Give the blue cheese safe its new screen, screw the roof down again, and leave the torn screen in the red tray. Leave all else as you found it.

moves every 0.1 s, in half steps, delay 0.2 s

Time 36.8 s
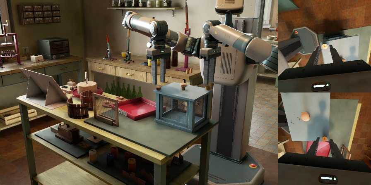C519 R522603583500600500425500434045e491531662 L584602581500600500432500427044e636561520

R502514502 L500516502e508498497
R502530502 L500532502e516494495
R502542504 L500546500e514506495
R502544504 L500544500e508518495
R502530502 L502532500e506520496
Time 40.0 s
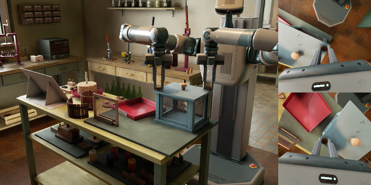C519 R522611583500600500600500499026e485549660 L584611580500600500600500509026e644544521

R502498502500362500500 L500498504500360500500
R502498502500360500500 L500498504500360500500e507462511
R502498502500360500500 L500498504500362500500
R502498502500360500500 L498498502500362500500
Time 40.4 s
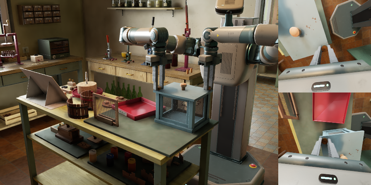C519 R522611583500600500571500571026e484553659 L584611581500600500563500578026e646537523

R502498502500362500500e499518492 L498498502500362500500e507458515
R502498502500362500500 L498498502500360500500
R502498502500360500500 L498498502500360500500
R502498502500360500500 L498498502500360500500e506456522
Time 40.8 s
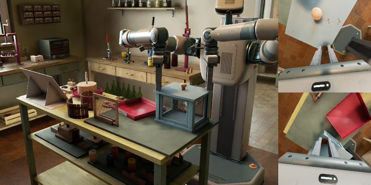C519 R522611583500600500499500600026e484556658 L584611581500600500489500599026e647530526

R502498502500360500500 L498498502500360500500
R502498502500362500500e501514492 L500498502500360500500
R502498502500362500500 L500498500500360500500
R502498502500362500500 L500498500500362500500
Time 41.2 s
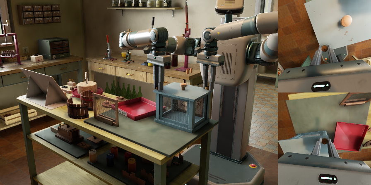C519 R522611583500600500428500569026e484559658 L584611581500600500421500561026e648522529

R502498502500360500500 L500498500500362500500e503450532
R502498502500368500500 L500498500500368500500
R502498502500404500500 L500498500498404500500
hold
